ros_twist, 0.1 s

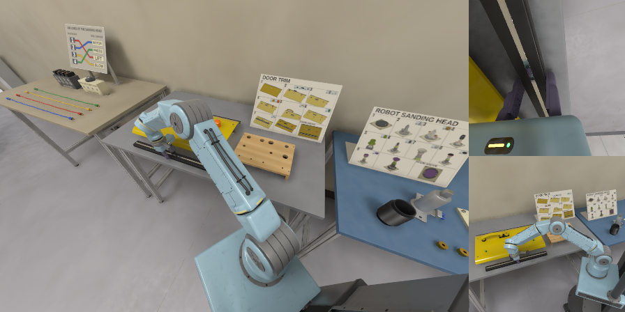R 644 168 16, -11 -8 -99, -62 79 0, 36. Head -30 47. Camera 9 145 596, 59 -34 -73, -50 -87 0

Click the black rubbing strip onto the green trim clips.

twist: {linear: {x: -0.001, y: -0.003, z: 0.100}, angular: {x: 0.00, y: 0.00, z: 0.00}}
gripper: {position: 0.024}
head: {pan: 0.00, tilt: 0.00}
